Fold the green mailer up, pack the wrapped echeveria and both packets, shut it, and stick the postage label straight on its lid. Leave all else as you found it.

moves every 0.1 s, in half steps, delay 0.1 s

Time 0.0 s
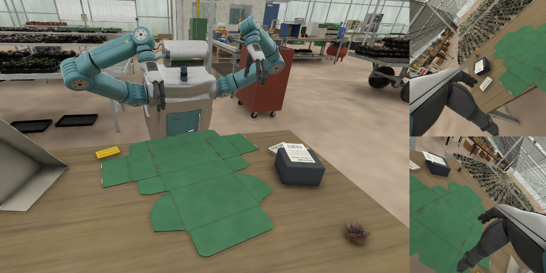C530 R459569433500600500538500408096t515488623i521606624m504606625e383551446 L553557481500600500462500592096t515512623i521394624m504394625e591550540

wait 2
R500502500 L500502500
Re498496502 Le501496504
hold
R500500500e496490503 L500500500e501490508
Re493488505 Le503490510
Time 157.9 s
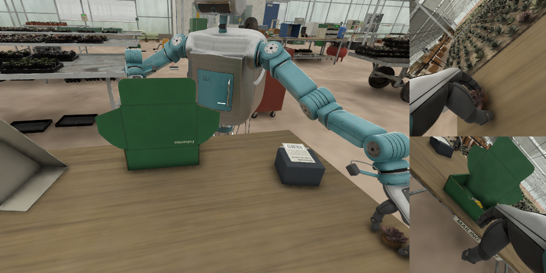C530 R434590466501600500527500404068t515505624i521588625m504589626e404574549 L616614331500600497469503595053t515490624i521423625m504421625e601565427

Lt500495500i500504500m500504500
Lt500495500i500504500m500504500
Lt500495500i500504500m500504500
Lt500494500i500504500m500504500
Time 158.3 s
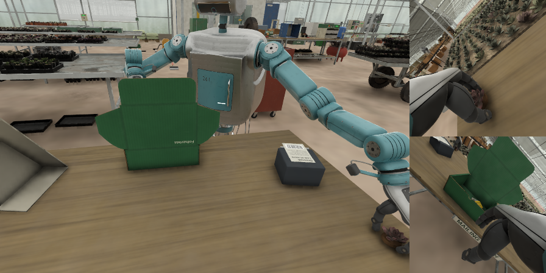C530 R434590466501600500527500404068t515505624i521588625m504589626e404574549 L616614331500600497469503595045t515487624i521429625m504426625e601565427

Lt500494500i500504500m500504500
Lt500494500i500504500m500504500
Lt500494500i500504500m500504500
Lt500494500i500504500m500504500
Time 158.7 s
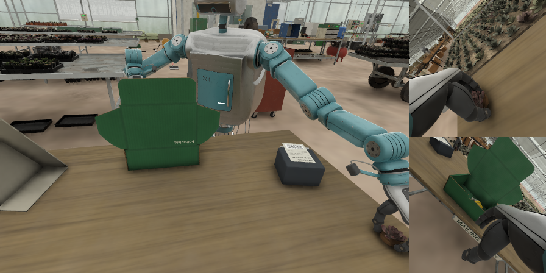C530 R434590466501600500527500404068t515505624i521588625m504589626e404574549 L616614331500600497469503595037t515484624i521433625m504431625e601565427

Lt500497500i500504500m500504500
Lt500496500i500501500m499500500
Lt501492499i500503499m500501499
L500500500t501491499
L500492500t501490499i500504499m500503500
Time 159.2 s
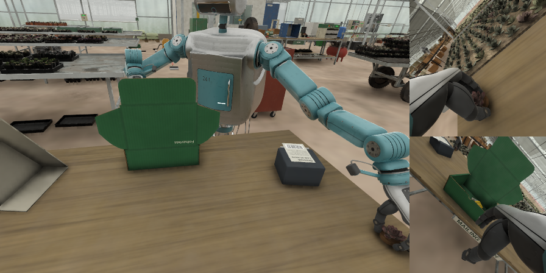C530 R434590466501600500527500404068t515505624i521588625m504589626e404574549 L616614331500600497469503595033t515482625i521436625m504433625e601565427

L500478502t500492499m500503500
L495462507t500494499i500504499
L488450517
L478444527
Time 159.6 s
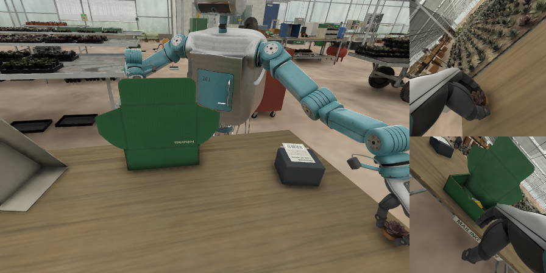C530 R434590466501600500527500404068t515505624i521588625m504589626e404574549 L615608332500600497468503595032t515481625i521435625m504433626e603565428

L476446531
L480454528t500493499
L486470518502500500500t500492499i500505499m500503499
L493486509
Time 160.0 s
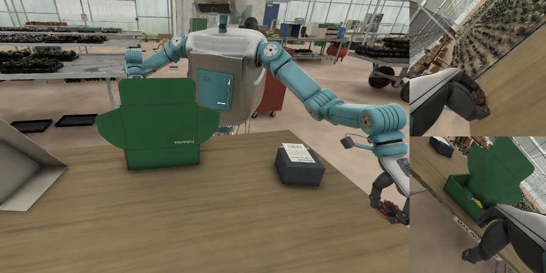C530 R434590466501600500527500404068t515505624i521588625m504589626e404574549 L611598337501600497468503595032t515481625i521435625m504433626e609568432

Lt500494499i500504499
hold
hold
R500494500 L500494500
R500478500e498472504 L502480500e488488498
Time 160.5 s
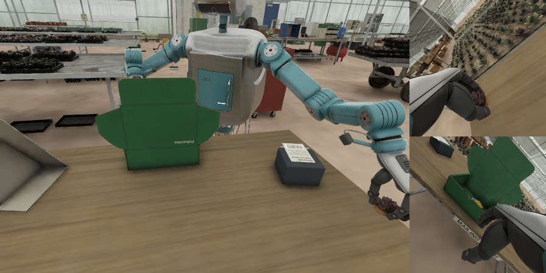C530 R434590466501600500527500404068t515505624i521588625m504589626e404574549 L610597338501600497468503595032t515481624i521436625m504433626e609568433

R500462500e499450508 L502462500e484470500
R500456502e501442510 L500454500e484458502
R502464502e503452508 L498462500e486462500
R500478498e501466506 L498480498e486476500
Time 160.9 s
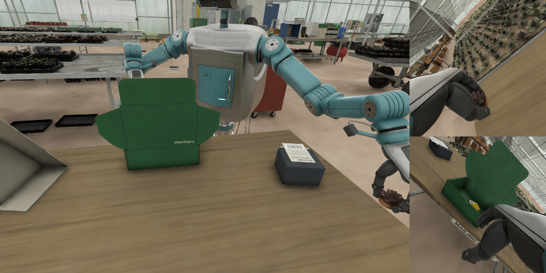C530 R434583466500600500527499404068t515505624i521588625m504589626e404566549 L610590338500600497468503595032t515481624i521436625m504433626e607562433

R498494498 Le490492499
hold
L500500500
hold
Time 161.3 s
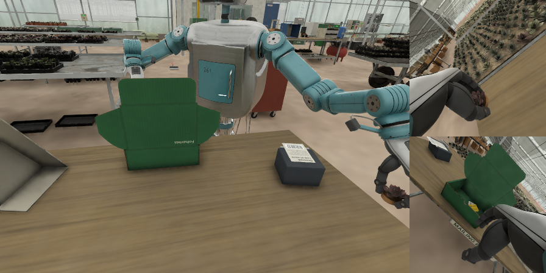C530 R434580466501600500527500404068t515505624i521588625m504589626e404561550 L610587338501600498468502595032t515481624i521436625m504433626e604559432

hold
L482492518500508500500
L461484535500518500500
L443476553500526500500
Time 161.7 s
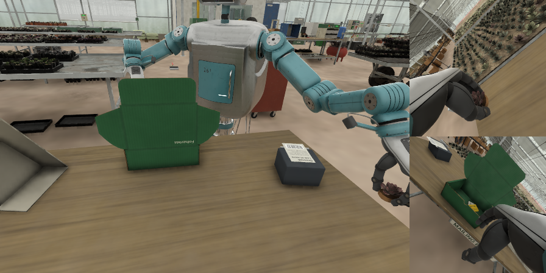C530 R434580465501600500527500404068t515505624i521588625m504589626e404561550 L608586340501600497472503596032t515481624i521436625m504433626e605560433

L433472564502530500500t500493499m500503498
L427472569502534500500t500492499i499504499
L427474569502536500500
L426480571502536500500
